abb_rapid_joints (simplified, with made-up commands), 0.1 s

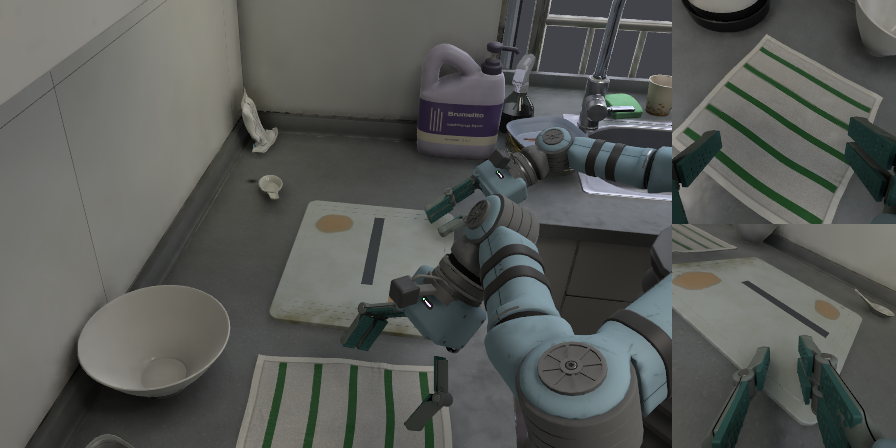R joints 48 -18 34 51 -59 82, 551 138 31, 26 85 -45, 95 -16 26, 30. L joints -11 74 131 37 -107 -63, 283 495 84, 13 57 -81, 99 -14 6, 120. Torso joints 309. Camera -118 853 680, 67 -48 -57, -58 -81 1
T_ROB_R: MoveAbsJ [47.7,-17.7,34.1,50.8,-58.7,81.9], v10, fine, tool0;
T_ROB_R: g_MoveTo 30.4;
T_ROB_L: MoveAbsJ [-11.3,74.3,131.3,37.5,-106.6,-62.9], v10, fine, tool0;
T_ROB_L: g_MoveTo 120.0;
Set_torso [308.5];

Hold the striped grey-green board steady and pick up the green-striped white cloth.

T_ROB_R: MoveAbsJ [50.4,-17.2,27.1,53.6,-56.0,77.9], v300, fine, tool0;
T_ROB_R: g_MoveTo 30.5;
T_ROB_L: MoveAbsJ [-10.2,72.5,130.6,36.4,-107.6,-64.8], v80, fine, tool0;
